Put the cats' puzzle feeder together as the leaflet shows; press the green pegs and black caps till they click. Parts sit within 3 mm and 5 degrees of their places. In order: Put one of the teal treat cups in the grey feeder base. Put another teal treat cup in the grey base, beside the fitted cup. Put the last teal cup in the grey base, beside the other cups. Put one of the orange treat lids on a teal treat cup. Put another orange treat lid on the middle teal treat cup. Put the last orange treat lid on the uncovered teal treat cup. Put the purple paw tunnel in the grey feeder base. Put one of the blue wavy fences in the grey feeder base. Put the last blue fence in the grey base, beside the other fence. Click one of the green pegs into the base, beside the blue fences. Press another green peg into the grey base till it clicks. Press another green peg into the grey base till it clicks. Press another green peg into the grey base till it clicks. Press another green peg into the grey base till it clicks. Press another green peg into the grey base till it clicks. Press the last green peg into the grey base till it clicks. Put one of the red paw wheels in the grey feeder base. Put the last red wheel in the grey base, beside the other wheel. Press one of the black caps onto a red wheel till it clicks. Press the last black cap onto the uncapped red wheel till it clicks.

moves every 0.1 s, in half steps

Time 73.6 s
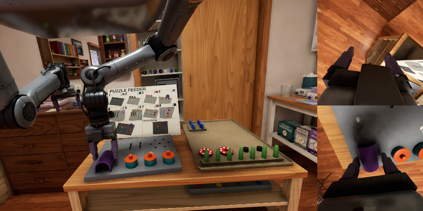C513 R444574378500600500600500506064e503478409 L373544451489595528593500538094e394520351

R552452538500504500500
R575478552500510500500
R586494559500512500500
R587498563500510500460
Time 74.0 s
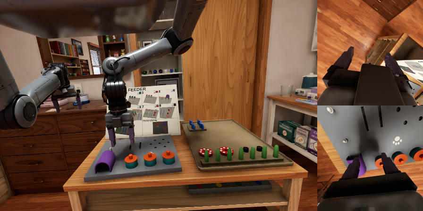C513 R460569390500600500600500499064e520472415 L373544451489595528593499538094e394520351

R587500563499510498460e596472512
R589500562499510498460e594470506
R589502562500510500500e594474498
R589502562500510500462
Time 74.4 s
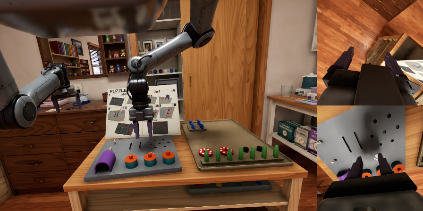C513 R480569404500600500600500492038e541466416 L373544451489595528593499538094e394520351

R587500563500510500500
R587500563500510500500
R589500562500510500500
R589500562500510500500
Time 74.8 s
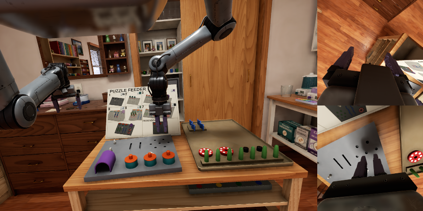C513 R499569418500600500599500484022e560461412 L373544451489595528593499538094e394520351

R587500563500510500500e560476477
R587500563500510500500e552476478
R587500563500512500500e545482477
R587500563500514500500e538484480
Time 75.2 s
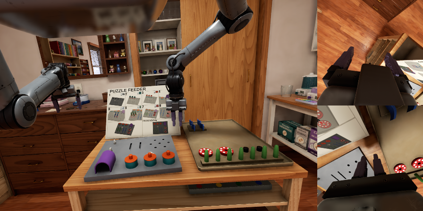C513 R519569431500600499597500476022e572457407 L373544451489595528593499538094e394520351

R580500569500512500500
R575500579502510499500
R565500587502508499500
R557500587500506500500
